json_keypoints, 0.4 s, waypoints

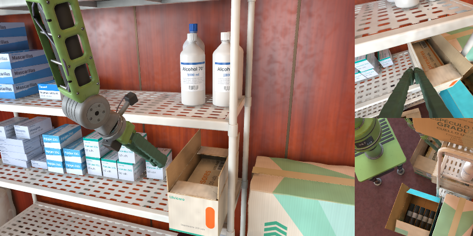R 541 510 985, 61 39 -69, 54 -84 1, 0. Camera 287 -228 1361, 38 87 -30, 91 -41 -4
{"arm": {"points": [467.3, 463.2, 1068.1, 535.1, 518.4, 985.4, 546.0, 501.7, 985.5]}}

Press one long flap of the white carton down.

{"arm": {"points": [501.0, 445.5, 1049.4, 571.9, 497.5, 967.2, 581.9, 480.1, 967.2]}}
